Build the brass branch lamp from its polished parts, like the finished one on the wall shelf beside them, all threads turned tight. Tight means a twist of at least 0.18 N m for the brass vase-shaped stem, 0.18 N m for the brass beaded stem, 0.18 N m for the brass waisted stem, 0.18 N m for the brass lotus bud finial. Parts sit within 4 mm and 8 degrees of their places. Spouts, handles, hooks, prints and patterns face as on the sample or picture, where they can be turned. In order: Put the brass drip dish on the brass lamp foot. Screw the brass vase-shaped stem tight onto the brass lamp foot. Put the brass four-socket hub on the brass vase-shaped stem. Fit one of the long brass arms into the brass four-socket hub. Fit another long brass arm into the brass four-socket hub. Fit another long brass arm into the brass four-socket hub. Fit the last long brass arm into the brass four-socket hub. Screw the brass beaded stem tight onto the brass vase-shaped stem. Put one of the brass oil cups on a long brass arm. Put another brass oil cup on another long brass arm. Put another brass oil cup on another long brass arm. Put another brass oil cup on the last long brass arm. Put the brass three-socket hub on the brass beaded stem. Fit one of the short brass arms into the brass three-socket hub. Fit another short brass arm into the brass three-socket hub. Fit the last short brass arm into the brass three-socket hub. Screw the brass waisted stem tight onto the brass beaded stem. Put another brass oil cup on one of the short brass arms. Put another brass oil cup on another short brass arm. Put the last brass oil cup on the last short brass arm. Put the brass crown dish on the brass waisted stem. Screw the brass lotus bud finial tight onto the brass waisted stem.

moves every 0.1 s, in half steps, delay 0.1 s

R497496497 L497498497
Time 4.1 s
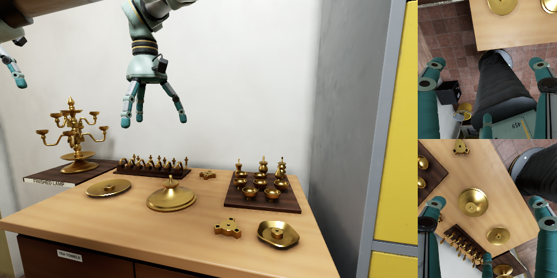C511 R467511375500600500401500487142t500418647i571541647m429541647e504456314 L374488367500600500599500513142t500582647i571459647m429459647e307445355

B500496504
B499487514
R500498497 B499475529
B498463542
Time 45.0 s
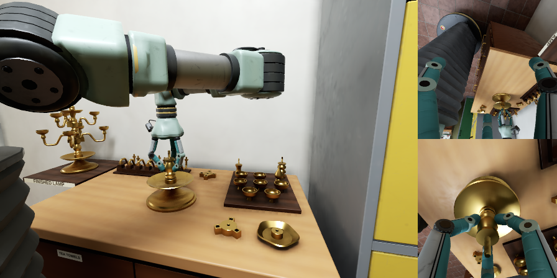C511 R473549396500600500596500528028t500479646i519511646m481512646e532488357 L346514369531595500454515587142t500582647i571459647m429459647e283487322

R499496496500662500500
R499496496500662500500
R499496496499664499500
R499496496499664499500
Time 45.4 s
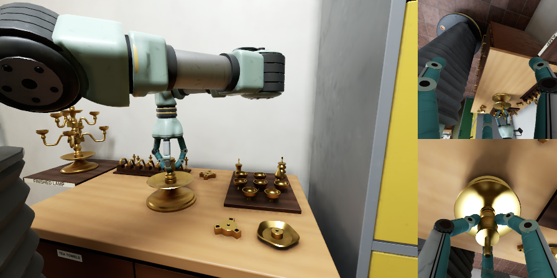C511 R473549396500600500585500448028t500479646i519511646m481512646e532488357 L346514369531595500454515587142t500582647i571459647m429459647e283487322

R499496496499664499500
R499496496500662500500
R499496496500662500500
R499496496500662500500
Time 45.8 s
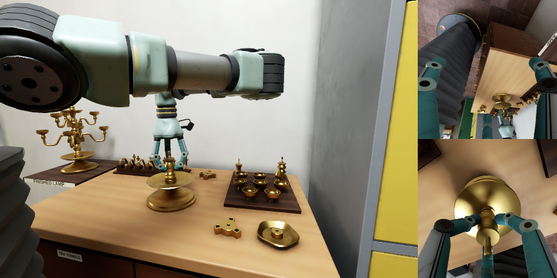C511 R473549396500600499518499402028t500479646i519511646m481512646e532488357 L346514369531595500454515587142t500582647i571459647m429459647e283487322

R499496496500662500500
R497496497500662500500
R497496497500662500500
R497496497500662500500
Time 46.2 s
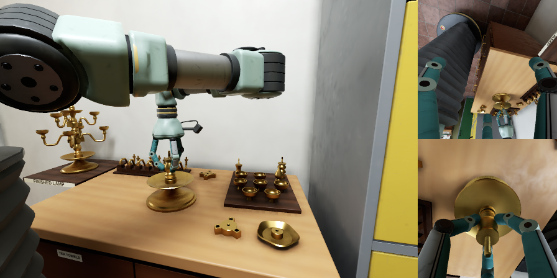C511 R474549396500600499440499420028t500479646i519511646m481512646e532488357 L346514369531595500454515587142t500582647i571459647m429459647e283487322

R497496497500662500500
R497496497500662500500
R497496497500658500500
R497496497500648500500
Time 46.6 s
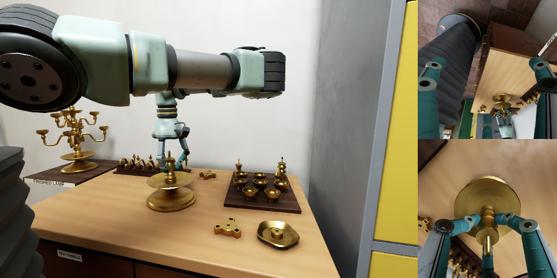C511 R473549396499600500400499490028t500478646i519511646m481512646e532488357 L346514368531595500454515587142t500582647i571459647m429459647e283487322

R497496497500622500500
R497496497500592500500
R497496497500556500500
hold
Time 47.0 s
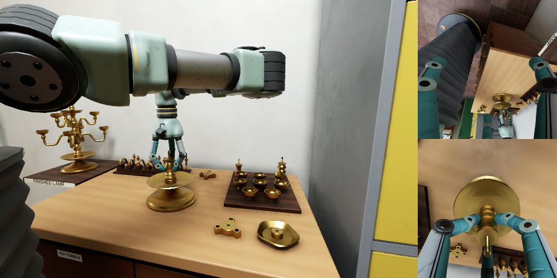C511 R473549396499600500417500555028t500478646i519511646m481511646e532488357 L346514369531595500454515587142t500582647i571459647m429459647e283487322

hold
hold
hold
hold
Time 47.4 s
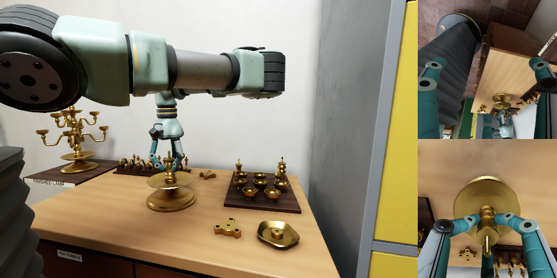C511 R473549396499600500425500566028t500478646i519511646m481511646e532488357 L346514369531595500454515587142t500582647i571459647m429459647e283487322

Rt500513494i485491492m514490492
R499496499500496500500t500505498i495497498m505496498
R499496499500484500500t500499500i501500500m499500500
R500496497500464500500t500498500i502501500m498501500
R500496497501430501500t500498500i503502500m498502500
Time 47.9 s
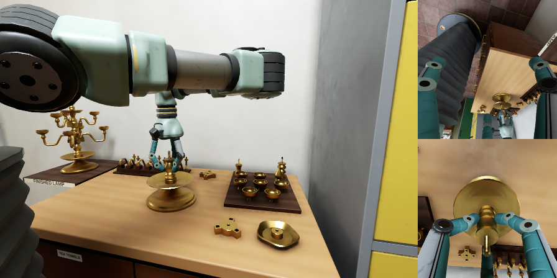C511 R473549396499600499422500563031t500476647i520511646m479511646e532488357 L346514368531595500454515587142t500582647i571459647m429459647e283487322

R500498497501398501500t500497500i503502500m497503500
R500498497501370501500t500493499i506504500m495504500
R500498497500354500500
R499498496501344499500t500497500
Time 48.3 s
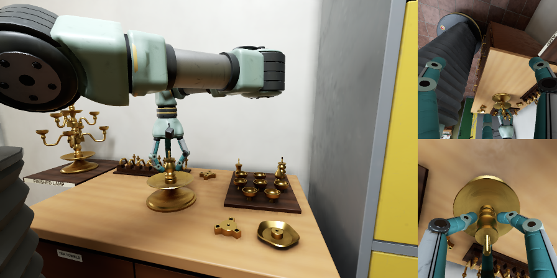C511 R473549396499600500402499518042t500470646i524514646m475515646e532488357 L346514369531595500454515587142t500582647i571459647m429459647e283487322

R499498496501340499500
R499498496500338500500
R500496497500338500500
R500496497500338500500
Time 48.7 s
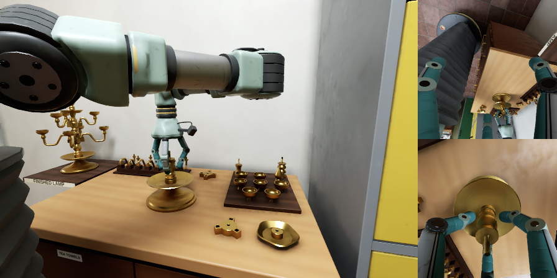C511 R473549396500600499419500441046t500469647i527516646m473516646e532488357 L346514369531595500454515587142t500582647i571459647m429459647e283487322

R500496497501338501500
R500498494501338501500
R500498494500338500500
R499498496500338500500
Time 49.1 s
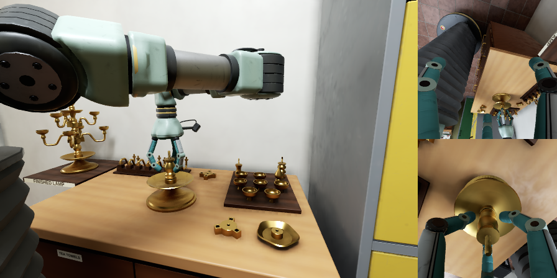C511 R473549396500600500489499401046t500469647i527516646m473516646e532489357 L346514369531595500454515587142t500582647i571459647m429459647e283487322

R500496497500338500500
R500496497500338500500
R500496497500338500500
R500498497501338501500
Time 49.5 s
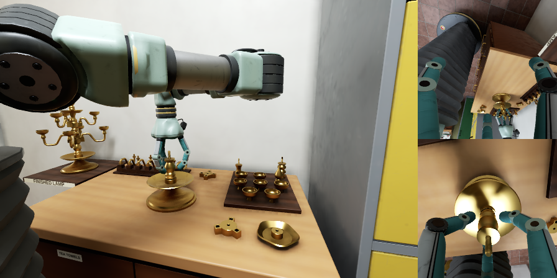C511 R473549396500600500566499425046t500469647i527516646m473516646e532489358 L346514369531595500454515587142t500582647i571459647m429459647e283487322

R500498497501338501500
R500498497501338501500
R499496496500338500500
R499496496500338500500
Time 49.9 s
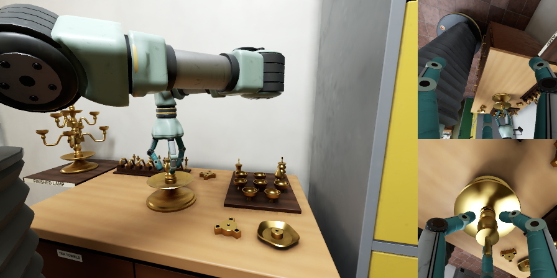C511 R473549396500600500600500498046t500469647i527516646m473516646e532488357 L346514369531595500454515587142t500582647i571459647m429459647e283487322

R499496496500338500500t500502500i498499500m502499500
R500498497500336500500t500505499i495497499m505497499
R500498497500338500500t500502500i498499500m502499500
R500498497500342500500t500505498i494496498m505497498
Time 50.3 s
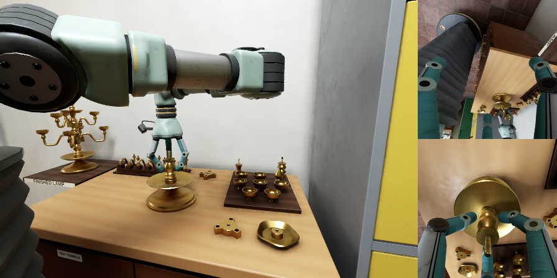C511 R473549396500600500568500573040t500472646i524514646m476514646e532488357 L346514369531595500454515587142t500582647i571459647m429459647e283487322

R500498497500354500500t500503501i498499501m502499501
R500496497500378500500t500504501i497498501m502498501
R500496497500408500500t500503501i498499501m502499501
R500496497500444500500t500505500i496498500m504498500
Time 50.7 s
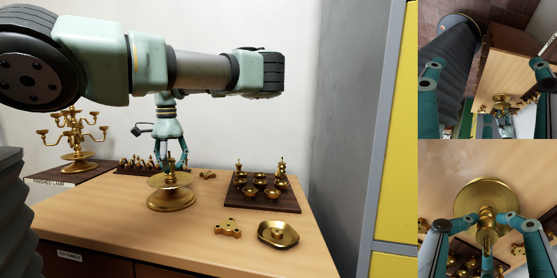C511 R473549396500600500502500600033t500476647i521512647m478513646e532488357 L346514369531595500454515587142t500582647i571459647m429459647e283487322

R500498497500474500500t500501500m504498500
R500498497500504500500t500506497i494496497m506497497
R500498497500532500500t500514493i484490491m516491491
R500498497500568500500t500520490i477486486m523487486
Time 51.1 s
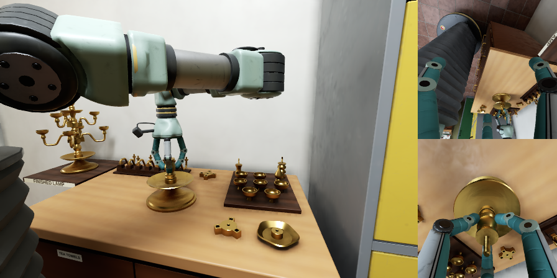C511 R473549396500600500488500599030t500477647i519511646m480512646e532488357 L346514368531595500454515587142t500582647i571459647m429459647e283487322

R500496497500602500500
R499496496501630499500t500515494i482491491m516489492
R499496496501646499500m517489491
R499496496501656499500t500515493
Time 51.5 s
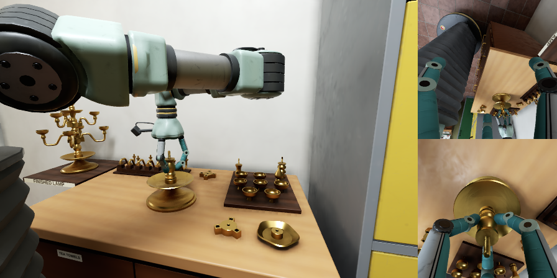C511 R473549396500600500537500593028t500478646i519510646m481512646e532488357 L346514369531595500454515587142t500582647i571459647m429459647e283487322

R499496496500660500500
R499496496500662500500t500517492i480490489m519487489
R499496496500662500500t500518491i477488487m521485487
R499496496500662500500t500520490i475487485m523484485
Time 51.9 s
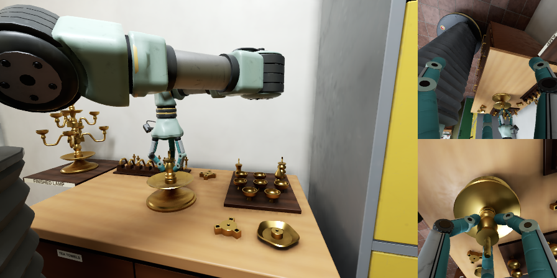C511 R473549396500600500593500537028t500479646i519511646m481512646e532488357 L346514369531595500454515587142t500582647i571459647m429459647e283487322

R499496496501662499500t500518492i478488487m521485488
R499496496501662499500t500520490i475487485m523484485
R499496496500662500500
R499496496500662500500t500519491
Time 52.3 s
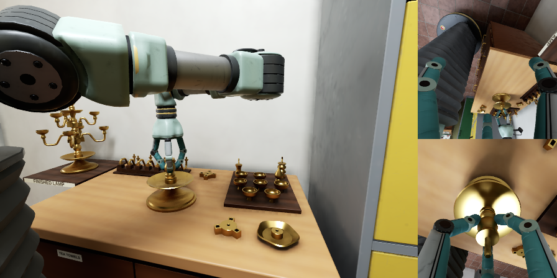C511 R473549396500600500590500457027t500479646i519511646m481512646e532489357 L346514369531595500454515587142t500582647i571459647m429459647e283487322

R499496496500662500500m523484486
R499496496500662500500
R497496494500662500500
R497496494500664500500
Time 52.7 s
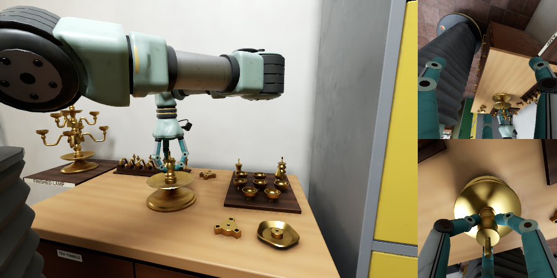C511 R474549396500600500529500404027t500479646i519510646m481512646e532489357 L346514369531595500454515587142t500582647i571459647m429459647e283487322

R497496494500664500500
R497496497500662500500
R497496497500662500500i475488486m521484487
R497496497500662500500
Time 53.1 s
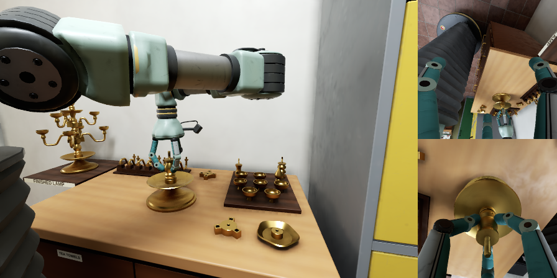C511 R474549396500600500449500414027t500479646i519510646m481512646e532488357 L346514369531595500454515587142t500582647i571459647m429459647e283487322

R497496497500662500500
R497496497500662500500
R497496497500662500500
R497496497500658500500t500519491i476489486
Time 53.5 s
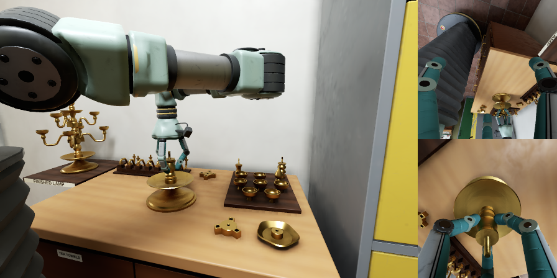C511 R473549396500600500402500480027t500478646i519510646m481511646e532488357 L346514368531595500454515587142t500582647i571459647m429459647e283487322

R499496499500648500500
R499496499500622500500
R499496499500592500500
R499496499500556500500
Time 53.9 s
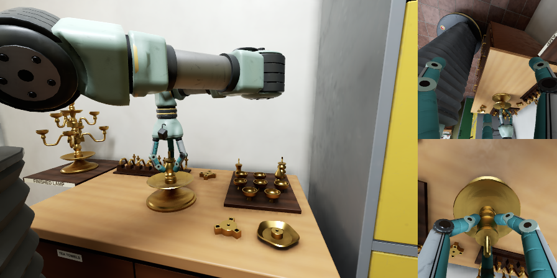C511 R473549396500600499414500551027t500478646i518510646m480511646e532488357 L346514369531595500454515587142t500582647i571459647m429459647e283487322

hold
hold
R499496499503504500500
Ri477489487m521485487
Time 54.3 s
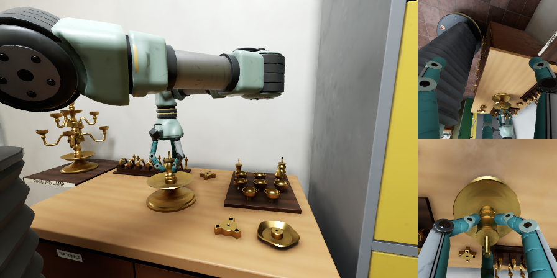C511 R473550396500600499424500565027t500478646i518510646m480511646e532488357 L346514368531595500454515587142t500582647i571459647m429459647e283487322

hold
hold
R499496499500498500500t500514494i482492491m516489491
R499496499500496500500t500505498i494497497m506496497
R499496499500482500500t500499500i501500500m499500500
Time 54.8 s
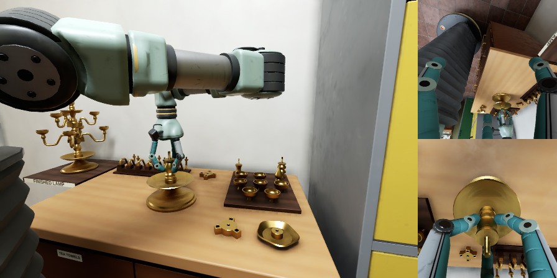C511 R473549396500600500425500566028t500478646i518510646m480511646e532488357 L346514368531595500454515587142t500582647i571459647m429459647e283487322

R500496497501464501500t500498500i502501500m499501500
R500496497501430501500t500498500i503502500m498502500
R500496497500398500500t500497500i503502500m497503500
R500498497500370500500t500493499i506504500m495504500
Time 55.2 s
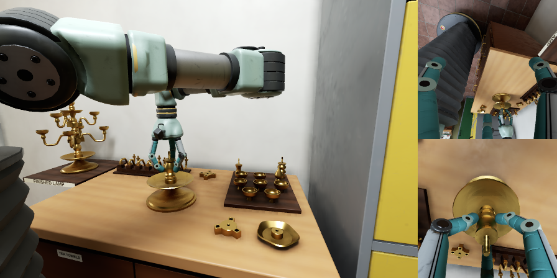C511 R473549396499600500413499549034t500474647i521512646m478512646e532488357 L346514369531595500454515587142t500582647i571459647m429459647e283487322

R500498497500354500500
R502498496500344500500t500497500
R502498496500340500500i502501500
R500498494500338500500
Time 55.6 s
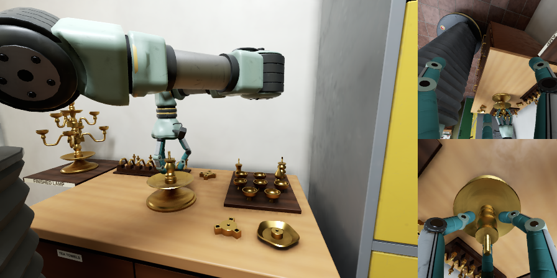C511 R473549396500600499402499479046t500468646i526515646m473516646e532488357 L346514369531595500454515587142t500582647i571459647m429459647e283487322

R499498496501338501500
R499496496501338501500
R500496497501338501500
R500496497500338500500
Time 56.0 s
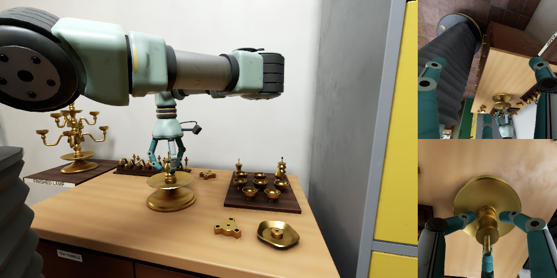C511 R473549396500600499450499413046t500469647i527515646m473516646e532489357 L346514369531595500454515587142t500582647i571459647m429459647e283487322

R500498497500338500500
R500498497500338500500
R500498497501338501500
R502496496501338501500
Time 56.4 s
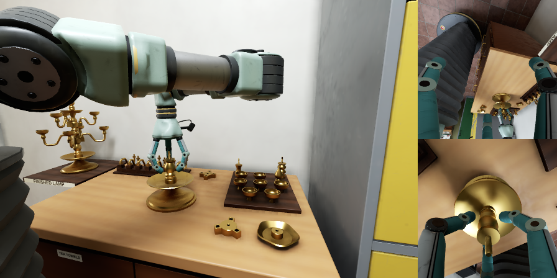C511 R473549396500600499530499405046t500469647i527515646m473516646e532489358 L346514369531595500454515587142t500582647i571459647m429459647e283487322

R500496494501338501500
R499496496500338500500
R499498496500336500500
R500498497500336500500
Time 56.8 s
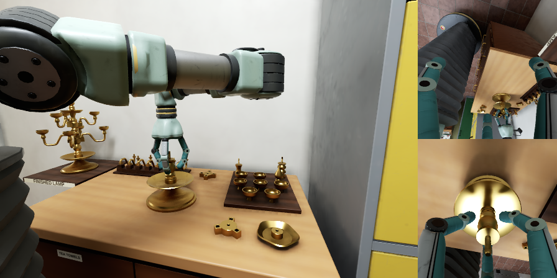C511 R473549396500600500591500458046t500469647i527515646m473516646e532488357 L346514368531595500454515587142t500582647i571459647m429459647e283487322

R500498497501338501500
R500496497501338501500
R499496496501338501500t500502500i498499500m502499500
R499496496500338500500t500505499i495497499m505497499
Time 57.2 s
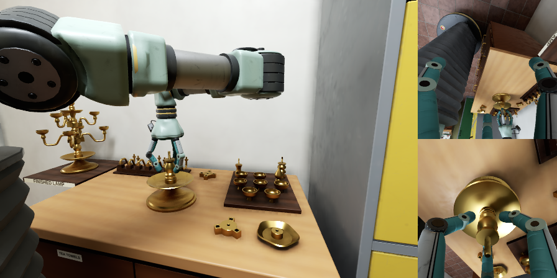C511 R473549396500600500592500539046t500469647i527515646m473516646e532488357 L346514369531595500454515587142t500582647i571459647m429459647e283487322

R500498497500338500500t500502500i499499500m501499500
R500498497500344500500t500505499i494497499m505497499
R500498497500352500500t500503501i498499501m502499501
R502498496500378500500t500504501i497499501m502498501
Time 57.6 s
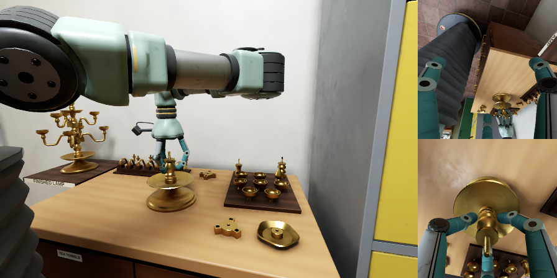C511 R473549396500600500534500594036t500474646i522513646m477513646e532488357 L346514369531595500454515587142t500582647i571459647m429459647e283487322

R502496496500408500500t500504501i497498501m502498501
R502496496500444500500t500505500i496498500m504498500
R500496497501474501500t500501499i495497500m505498500
R500498497501504501500t500506497i494496497m506497497
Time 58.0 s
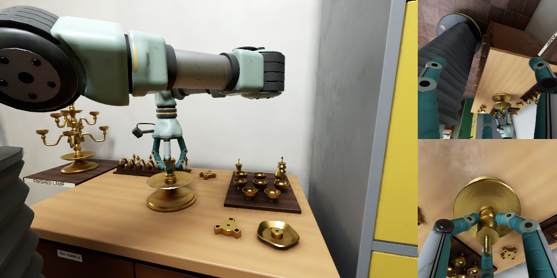C511 R473549396500600500487500599031t500477647i520512647m479512647e532488357 L346514368531595500454515587142t500582647i571459647m429459647e283487322

R500498497500532500500t500515493i484490491m517491491
R499498496500568500500t500523489i474484483m526486484
R499496496500600500500t500525487i472484481m528484482
R499496496501628499500t500524488
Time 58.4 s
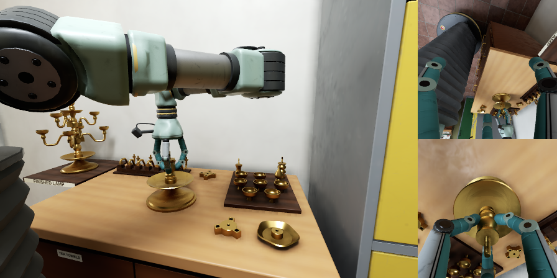C511 R473550396499600500504500600028t500479646i519511646m481512646e532488357 L346514369531595500454515587142t500582647i571459647m429459647e283487322

R500496497501644499500m527483482
R500496497501654499500
R500496497500658500500
R500496497500660500500
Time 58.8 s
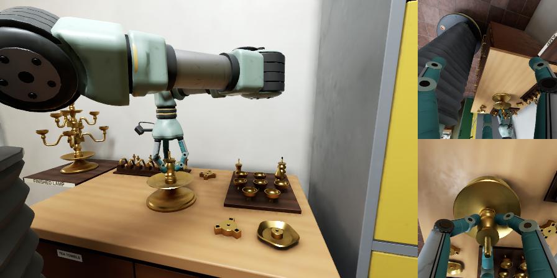C511 R473550396500600500569500572027t500479646i518511646m481512646e532488357 L346514369531595500454515587142t500582647i571459647m429459647e283487322

R500496497500660500500
R499496496500660500500
R499496496500660500500
R499496496500660500500
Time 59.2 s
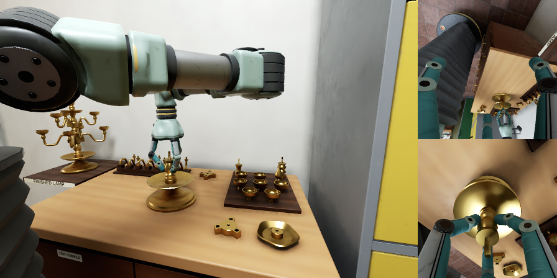C511 R473550396500600500600500499027t500479646i518511646m481512646e532488357 L346514369531595500454515587142t500582647i571459647m429459647e283487322

R499496496499660499500
R499496496499660499500
R499496496499660499500
R499496496500654500500
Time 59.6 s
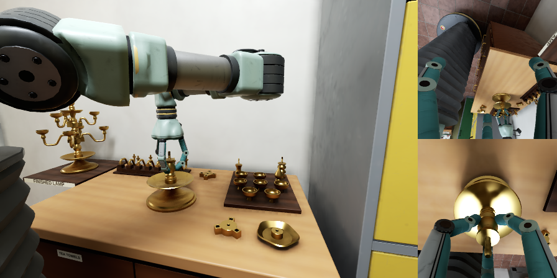C511 R473550396500600500568500426027t500479646i518511646m481512646e532489358 L346514369531595500454515587142t500582647i571459647m429459647e283487322

R499496496500644500500t500522488i472483481m526481482
R499496496500620500500
R497496494500590500500
R499496496500556500500
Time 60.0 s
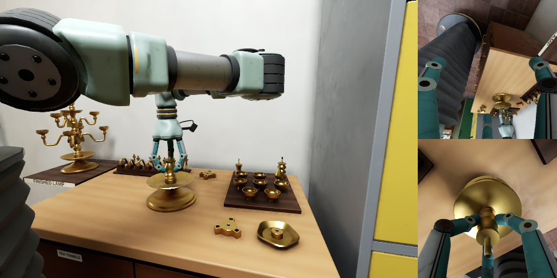C511 R473550396500600500502500400027t500479646i519511646m481512646e532489357 L346514368531595500454515587142t500582647i571459647m429459647e283487322

R499496496500530500500
hold
hold
hold
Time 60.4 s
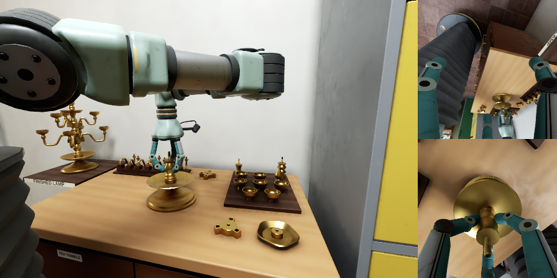C511 R473550396500600500485500401027t500479646i520510646m482512646e532489357 L346514369531595500454515587142t500582647i571459647m429459647e283487322

hold
R499496496500514500500i471486481m524481483
R499496496500528500500
R499496496500540500500
R499496496500544500500
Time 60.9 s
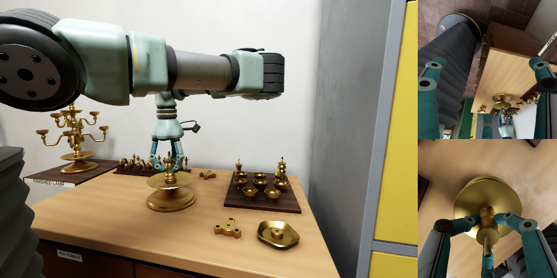C511 R473550396500600500480500402027t500479646i520510646m482512646e532489357 L346514369531595500454515587142t500582647i571459647m429459647e283487322

R499496496500534500500
Ri469487481m523479483
hold
hold
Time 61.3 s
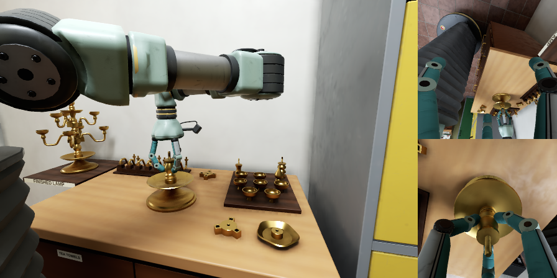C511 R473550396500600500463500407027t500479646i521509646m483512646e532489357 L346514369531595500454515587142t500582647i571459647m429459647e283487322

Ri468489481m521478483
hold
hold
R499496496500506500500
